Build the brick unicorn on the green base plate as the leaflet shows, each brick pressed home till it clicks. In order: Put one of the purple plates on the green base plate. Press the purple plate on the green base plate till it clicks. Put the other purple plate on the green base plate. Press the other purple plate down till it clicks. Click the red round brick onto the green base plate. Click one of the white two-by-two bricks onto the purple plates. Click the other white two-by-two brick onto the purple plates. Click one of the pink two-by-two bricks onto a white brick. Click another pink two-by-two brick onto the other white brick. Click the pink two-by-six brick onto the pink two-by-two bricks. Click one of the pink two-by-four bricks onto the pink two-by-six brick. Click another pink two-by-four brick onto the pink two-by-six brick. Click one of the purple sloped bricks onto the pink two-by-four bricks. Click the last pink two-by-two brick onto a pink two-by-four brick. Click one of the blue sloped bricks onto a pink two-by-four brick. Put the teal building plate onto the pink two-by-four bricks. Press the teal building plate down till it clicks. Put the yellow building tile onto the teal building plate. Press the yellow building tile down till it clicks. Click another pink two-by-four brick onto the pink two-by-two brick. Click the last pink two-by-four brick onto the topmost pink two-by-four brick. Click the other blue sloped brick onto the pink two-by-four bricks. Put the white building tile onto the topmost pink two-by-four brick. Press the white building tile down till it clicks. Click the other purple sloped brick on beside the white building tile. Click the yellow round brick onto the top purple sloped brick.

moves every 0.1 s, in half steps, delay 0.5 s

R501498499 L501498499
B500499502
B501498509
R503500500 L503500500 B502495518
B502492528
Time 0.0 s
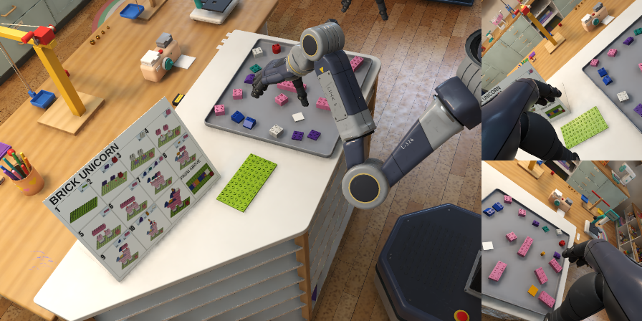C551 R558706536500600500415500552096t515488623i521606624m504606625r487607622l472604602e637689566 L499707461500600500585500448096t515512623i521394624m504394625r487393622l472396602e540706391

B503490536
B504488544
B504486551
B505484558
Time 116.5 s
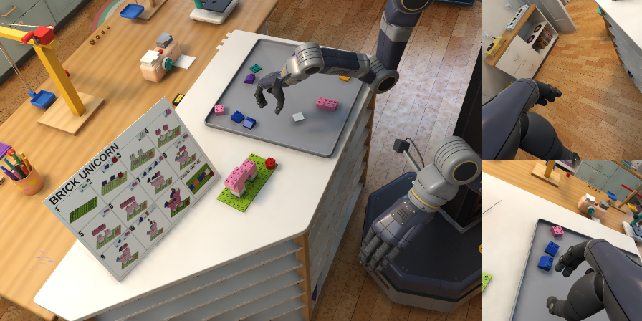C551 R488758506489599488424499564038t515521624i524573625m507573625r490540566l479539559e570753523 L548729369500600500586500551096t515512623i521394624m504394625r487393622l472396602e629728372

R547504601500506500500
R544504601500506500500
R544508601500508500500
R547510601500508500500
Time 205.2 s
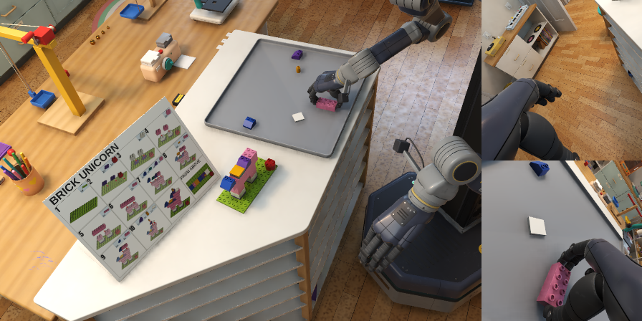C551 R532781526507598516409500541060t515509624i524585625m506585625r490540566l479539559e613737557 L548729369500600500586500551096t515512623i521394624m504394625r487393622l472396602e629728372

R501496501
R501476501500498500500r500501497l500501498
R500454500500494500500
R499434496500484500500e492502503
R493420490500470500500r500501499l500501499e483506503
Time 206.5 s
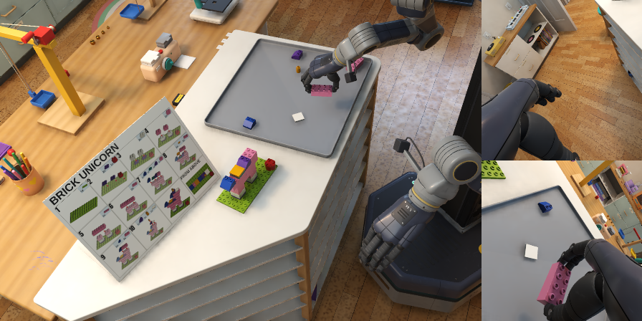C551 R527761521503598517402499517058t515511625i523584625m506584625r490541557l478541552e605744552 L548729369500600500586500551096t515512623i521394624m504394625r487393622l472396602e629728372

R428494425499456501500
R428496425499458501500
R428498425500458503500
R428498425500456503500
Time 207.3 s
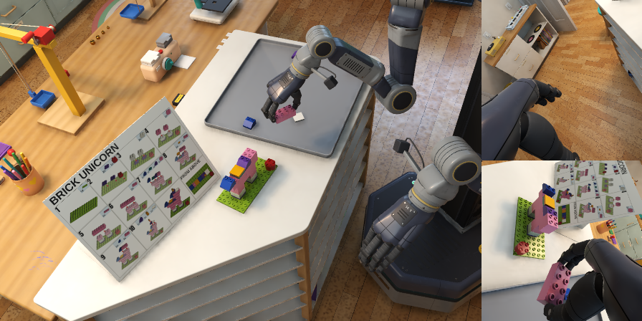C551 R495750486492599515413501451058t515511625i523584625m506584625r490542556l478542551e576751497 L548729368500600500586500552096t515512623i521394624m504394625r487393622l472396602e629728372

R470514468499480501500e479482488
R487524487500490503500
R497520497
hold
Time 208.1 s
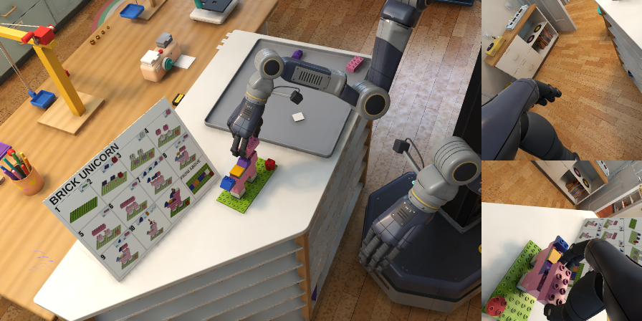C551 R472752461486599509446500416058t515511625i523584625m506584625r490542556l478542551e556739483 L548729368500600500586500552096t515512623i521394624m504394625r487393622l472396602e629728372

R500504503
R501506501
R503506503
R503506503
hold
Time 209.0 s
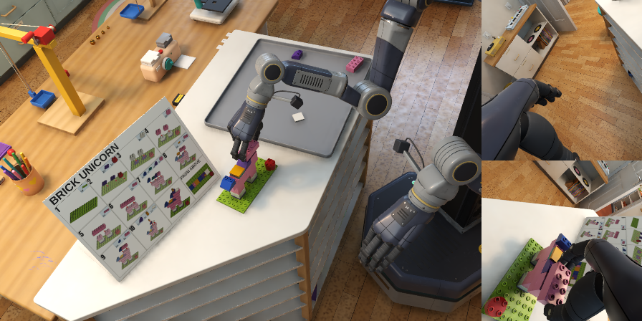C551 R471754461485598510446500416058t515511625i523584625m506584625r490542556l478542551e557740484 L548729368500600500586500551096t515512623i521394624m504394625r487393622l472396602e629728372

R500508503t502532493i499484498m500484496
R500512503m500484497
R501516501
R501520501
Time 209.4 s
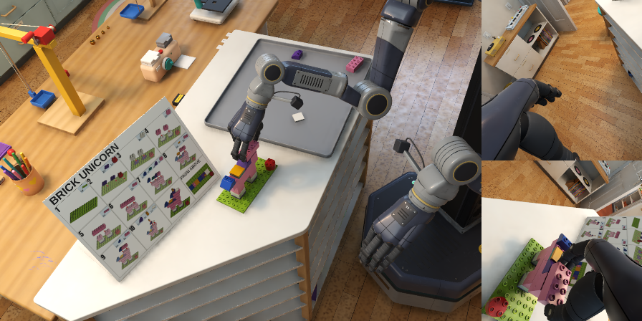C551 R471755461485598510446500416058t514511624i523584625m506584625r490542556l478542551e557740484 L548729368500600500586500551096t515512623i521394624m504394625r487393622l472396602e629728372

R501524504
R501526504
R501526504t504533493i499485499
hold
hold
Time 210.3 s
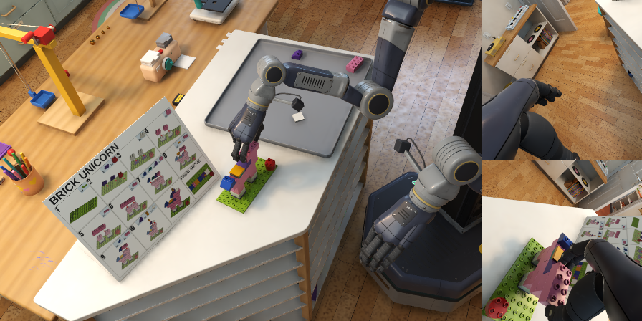C551 R471756461484598510446499416057t513511624i523583625m506583625r490543556l478542551e558741485 L548729368500600500586500551096t515512623i521394624m504394625r487393622l472396602e629728373

R501500504t500498500i500502500m500503500
Rt500497500i500503500m500504500
Rt500493500i500506500m500506500r500499502l500499501
Rt501495500r500498503l500498504
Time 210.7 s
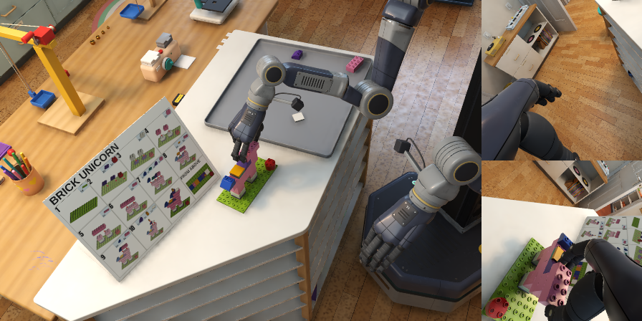C551 R471756461484598510446500416058t514510624i523583625m506584625r490543556l478542551e558740484 L548729368500600500586500552096t515512623i521394624m504394625r487393622l472396602e629728373

Rt501498500i500501500m500501500r500497504l501497504
Rt501501500r500499506l501499505
R501494501t501499500i500501500m500501500
R501474501r500500504l501500503
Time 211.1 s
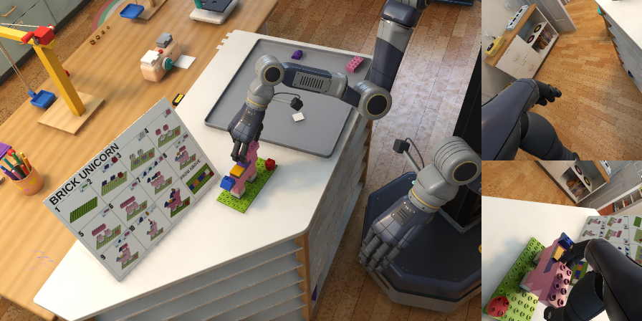C551 R471756461485598510446501416066t513507624i524587625m506588625r490543556l478542551e558740484 L548729368500600500586500551096t515512623i521394624m504394625r487393622l472396602e629728372

R502456507500502500500r500500502l500500502
R505458535499512499500r500500502l500500502
R506472559497520497500
R505486547499516499500e493510518
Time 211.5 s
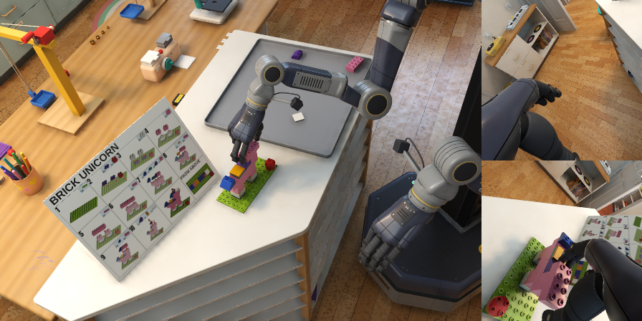C551 R471756461485598510446501416072t514503624i523590625m506590625r490540562l478539556e558740484 L548729368500600500586500551096t515512623i521394624m504394625r487393622l472396602e629728372

R502496518e489514531
Re486514540
R501500501e488512541
Re488510541
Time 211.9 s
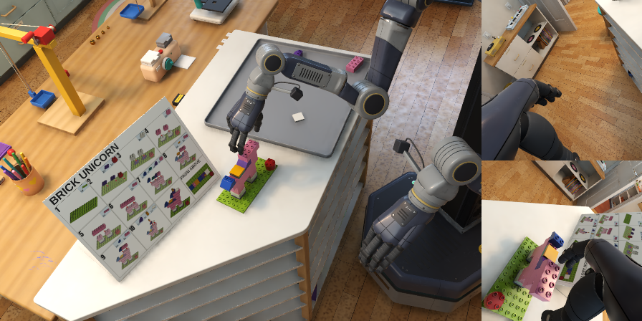C551 R472748466486598511441500419074t515502624i524591625m507592625r490540566l478539559e555739483 L548729368500600500586500551096t515512623i521394624m504394625r487393622l472396602e629728372

Re486510540
Re488508538
R503500508500502500500t500506500i500496500m500495500e489508540
R509504545499514499500t500514500i500488500m500488500e503514542
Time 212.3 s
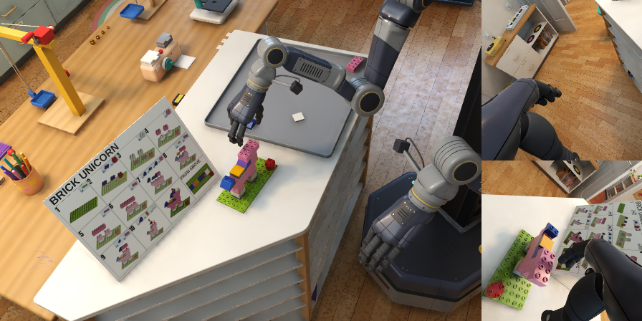C551 R472747470487599511437501422074t515502624i524591625m507592625r490540566l478539560e554741489 L548729368500600500586500551096t515512623i521394624m504394625r487393622l472396602e629728372

R520506586497528497500t500514500i500488500m500488500
R534504603496534499500t500505500i500493500
R545504600497534497500t500507500i500497500r500500499l501500499
R554502597497534497500t500501500i500497500m500498500r500499500l501500500
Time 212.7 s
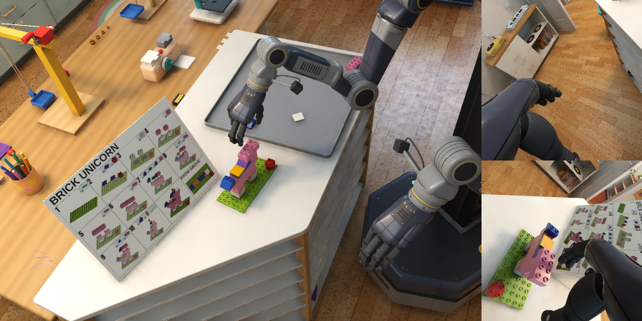C551 R472747470487599511437501422074t515502624i524591625m507592625r490540566l478539560e551744498 L548729369500600500586500551096t515512623i521394624m504394625r487393622l472396602e629728372

R556502594497534497500i500499500m500499500r500499500
R559502591497536497500t501511498i500493499m500493499r500500499l500500499
R563502590497536497500t500501500i500498500m500498500r500501500l500500501
R566500590497534497500t500506500i500496500m500497500r500501500l500500499
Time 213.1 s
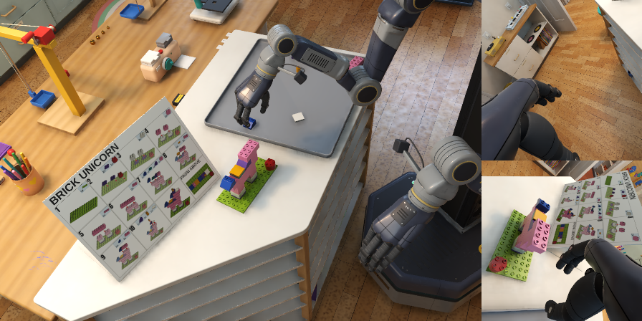C551 R478748488491599511423500437049t515515624i524579625m506579625r490540566l478539560e555748506 L548729369500600500586500551096t515512623i521394624m504394625r487393622l472396602e629728372

R566500590497534497500t499495501i500502500m500501501r500500501l500500501
R566500587499534499500
R568500585499534499500i500502500
R571502585496534499500
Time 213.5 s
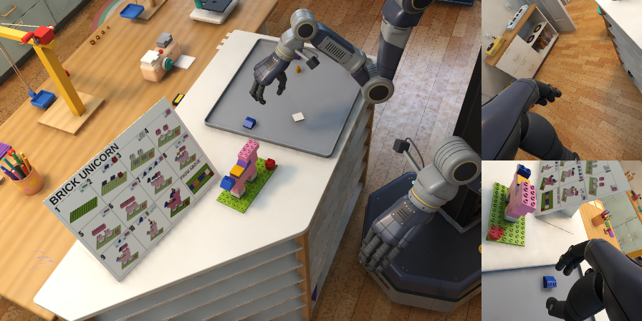C551 R488749505494599511410500456042t515519624i524576625m506576625r490540566l479539559e566752512 L548729369500600500586500552096t515512623i521394624m504394625r487393622l472396602e629728372

R572504584496536499500
R572506584497536500500
R573510582497534500500
R576514580497534500500
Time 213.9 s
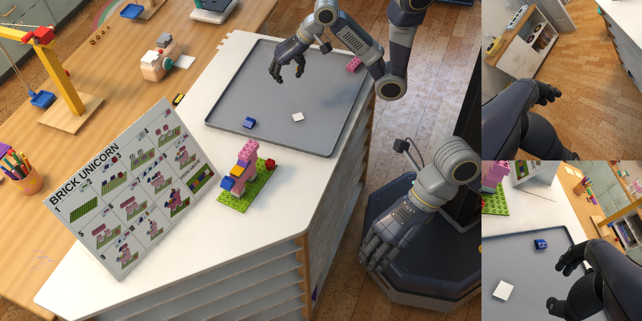C551 R505749527498600509401500484041t515519624i524575625m506575625r490540566l479539560e578754516 L548729369500600500586500551096t515512623i521394624m504394625r487393622l472396602e629728372

R577518575497534500500
R579526571497534500500
R580534564497534500500
R581548551497534500500
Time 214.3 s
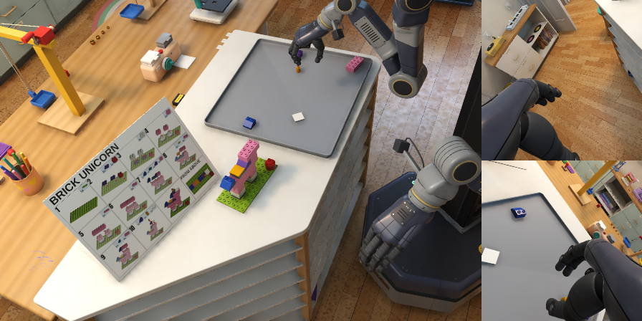C551 R518750543500600506400500508042t515518624i524575625m506575625r490540566l479539560e590754517 L548729369500600500586500551096t515512623i521394624m504394625r487393622l472396602e629728372

R580556538499534501500e581452437
R573556529499530501500e553456429
R558550520499526501500e533464440
R544540515499520501500
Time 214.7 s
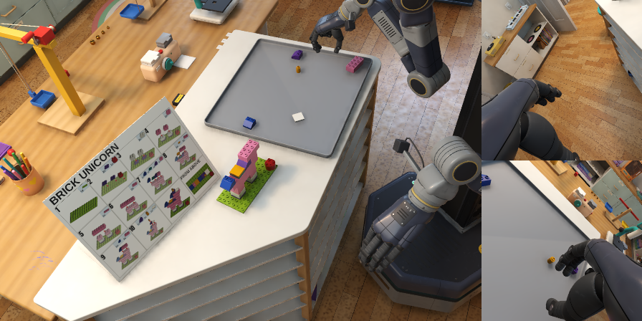C551 R537755561501600503407500536042t515518624i524575625m506575625r490540566l479539560e604752513 L548729369500600500586500551096t515512623i521394624m504394625r487393622l472396602e629728372

R533528512499514501500
R518514507
hold
R501500501
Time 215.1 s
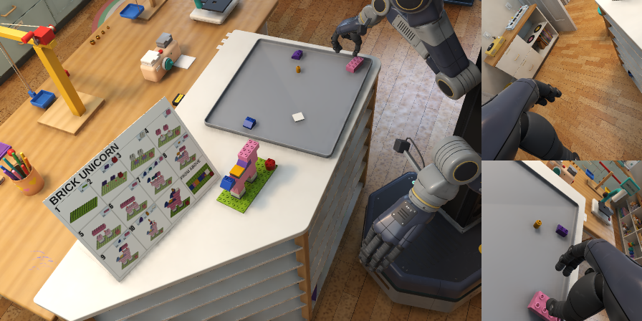C551 R553766569501600501418500557042t515518624i524575625m506575625r490540566l479539560e619743500 L548729368500600500586500552096t515512623i521394624m504394625r487393622l472396602e629728372

hold
R500504503
R499522501
R499540501t500504500i500496500m500497500
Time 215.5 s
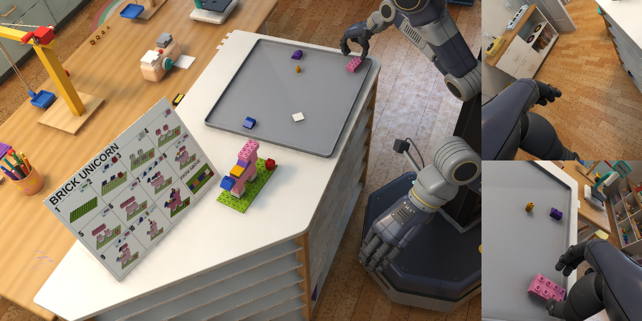C551 R559771570500600500423500564042t515518624i524575625m506575625r490540566l479539560e623739494 L548729368500600500586500551096t515512623i521394624m504394625r487393622l472396602e629728372

R500546503i500499500m500498500l500500499
R501544501t501511499i500496500m500495499r500500498l500500498
R501528501t500502500i500499500m500499500r500500499l501500500
Rt501507499i500495500m500496499r500500498l501500499
Rt500496500i500500501m500501500r500500501l500500501
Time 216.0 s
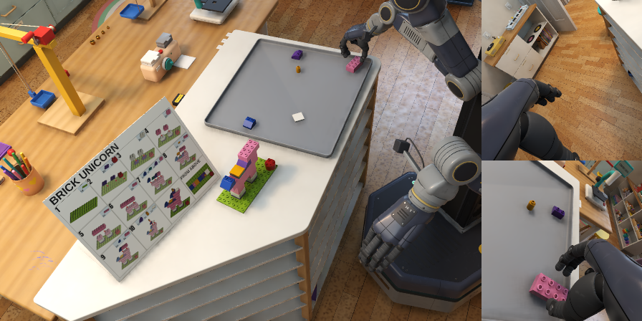C551 R559775570500600500423500564042t515518624i524575625m506575625r490540566l479539560e623738494 L548729368500600500586500551096t515512623i521394624m504394625r487393622l472396602e629728372

Rt500498500i500497500m500497500
Rt500503500m500498500
Rt501513498i499494499m500495499r500501498l500500498
Rt501521495i499491498m499492497r500500497l501500497
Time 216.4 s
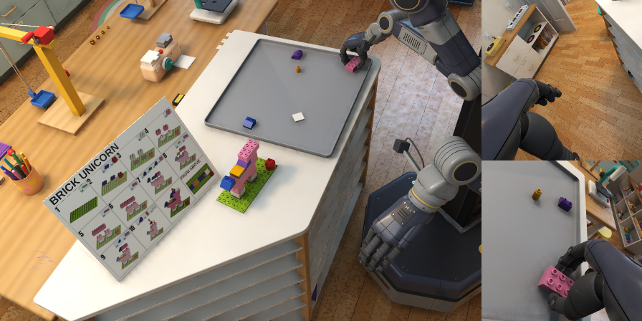C551 R559782570500600500423500564031t515525624i524572625m506571625r490540565l479539559e625737493 L548729368500600500586500551096t515512623i521394624m504394625r487393622l472396602e629728372

Rt501519494i499490497m499491497r500500497
Rt501520494i499488496m500489496r500500497l501501497
Ri499488497r500500497
Rr500500497l500500498
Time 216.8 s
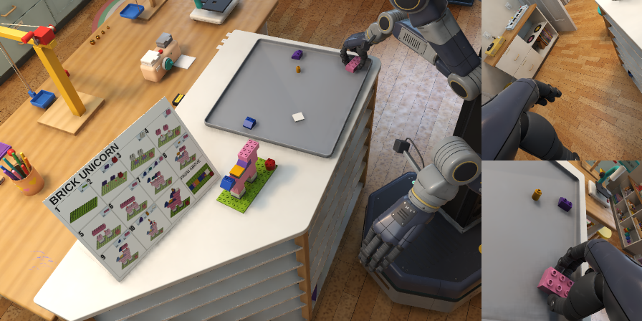C551 R559782570500600500423500564029t515525624i524569625m506569625r490540566l478539559e625737493 L548729368500600500586500551096t515512623i521394624m504394625r487393622l472396602e629728372

Rt502520494i499489498r500500497l500500498
hold
Rr500501497l500501498
hold
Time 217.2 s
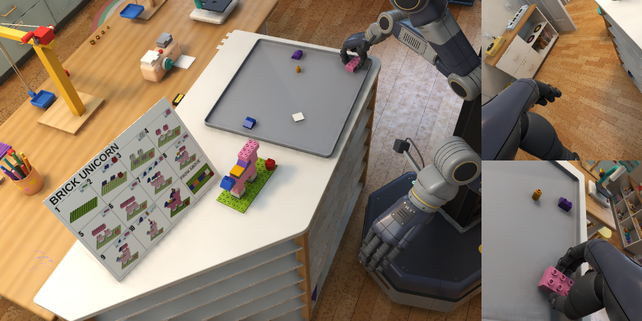C551 R559782570500600500423500564026t515527624i524568625m507569625r490540562l479540555e625737493 L548729368500600500586500551096t515512623i521394624m504394625r487393622l472396602e629728372

hold
Rr499501499l500501499
hold
hold
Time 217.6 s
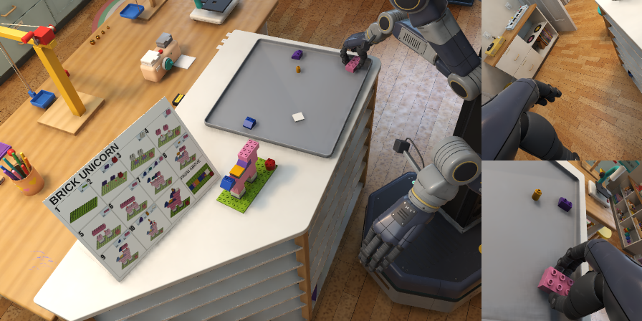C551 R559782570500600500423500564026t515527624i524568626m507569625r490540559l479540553e625737493 L548729368500600500586500551096t515512623i521394624m504394625r487393622l472396602e629728372

R500478500t503520494i498489497r500502499
R500454500
R494432500
R486420497500498500500
R465418491
R442424482499498499500
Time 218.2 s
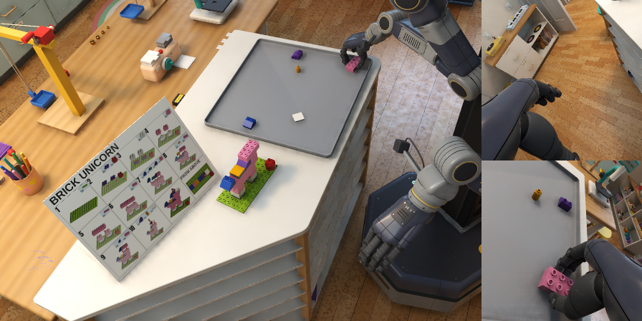C551 R559781570500600500423500564026t515527624i524568626m507569625r490542556l478542551e625737493 L548729368500600500586500551096t515512623i521394624m504394625r487393622l472396602e629728372

R426434476499498499500
R419442469
R420454456500498500500
R421466443500496500500
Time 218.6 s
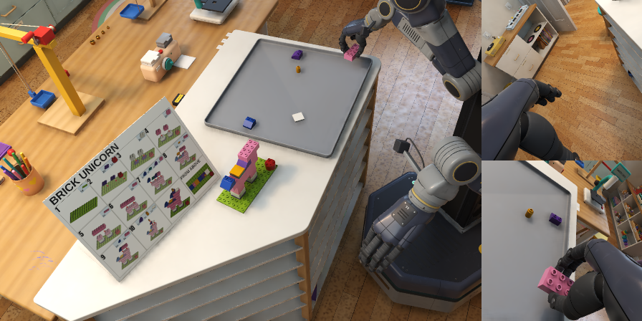C551 R556766569500600501423499563026t516527624i523568626m507568625r490543556l478542551e622740496 L548729368500600500586500551096t515512623i521394624m504394625r487393622l472396602e629728372

R424476435
R425482430499498501500
R427488426499498501500
R428490425
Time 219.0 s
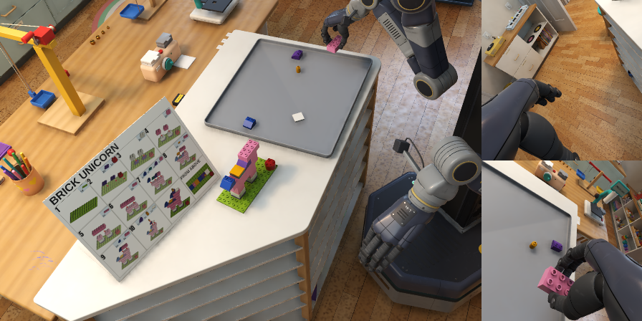C551 R542753564500600500422500562026t516527624i523568626m507568625r490543556l478542551e607750509 L548729369500600500586500551096t515512623i521394624m504394625r487393622l472396602e629728372

R431494422500496500500
R434496422
R435498420499498501500
R434498419499498501500
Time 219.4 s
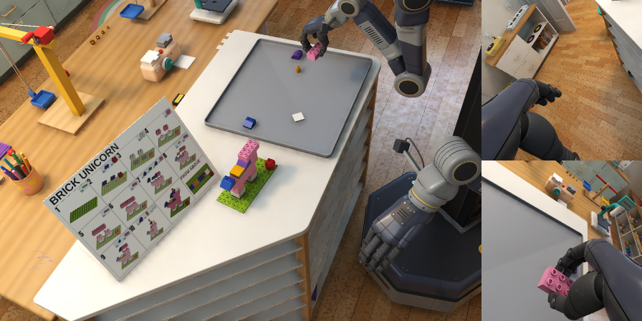C551 R523747548500600500421500561026t516527624i523568626m507568625r490543556l478542551e594754517 L548729369500600500586500551096t515512623i521394624m504394625r487393622l472396602e629728372

R435498417
R437498419499496501500
R438500417
R439498416
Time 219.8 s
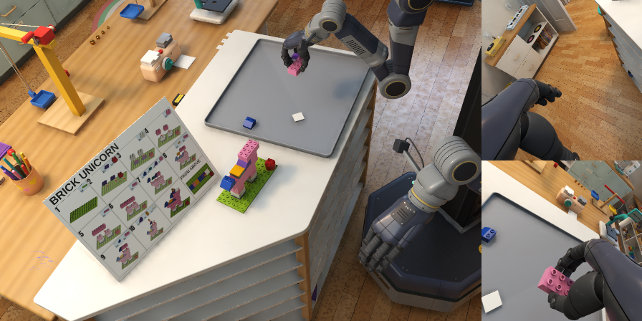C551 R507746531500600500420500559026t516527624i523568626m507568625r490543556l478542551e580754518 L548729369500600500586500551096t515512623i521394624m504394625r487393622l472396602e629728372

R444498415500498500500
R446498412
R449498409499498501500
R453496407499496501500
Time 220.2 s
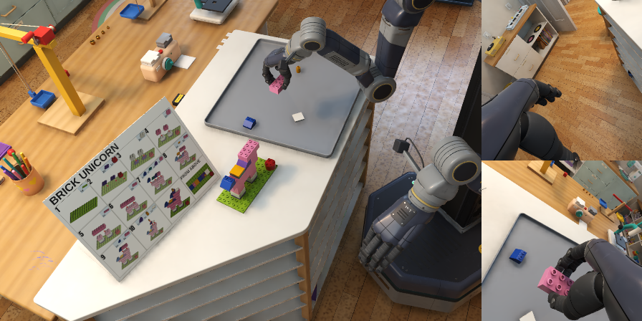C551 R493746512499600500418500558026t516527624i523568626m507568625r490543556l478542551e567752513 L548729369500600500586500551096t515512623i521394624m504394625r487393622l472396602e629728372

R466496406t501520494m499491497e460468464
R480496406499498501500
R489498414
R493500429499498501500
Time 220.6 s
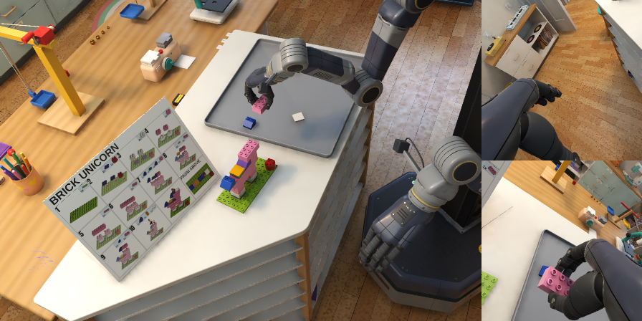C551 R480746493500600500418500557026t516527624i523568626m507568625r490543556l478542551e555747505 L548729369500600500586500552096t515512623i521394624m504394625r487393622l472396602e629728372

R497512458
R500522483
R501518499
R501506501
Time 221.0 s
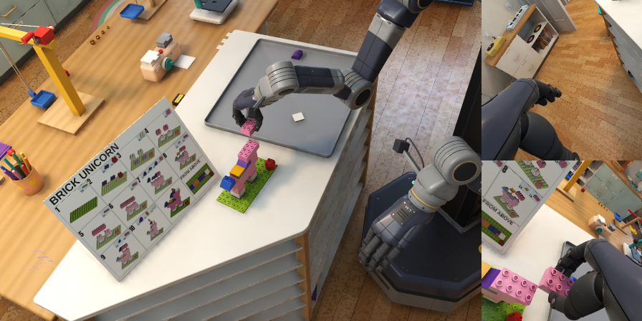C551 R474746474500600500417500556026t515527624i523568626m506568625r490543556l478542551e547741497 L548729368500600500586500552096t515512623i521394624m504394625r487393622l472396602e629728372

hold
hold
hold
R500500503499498501500
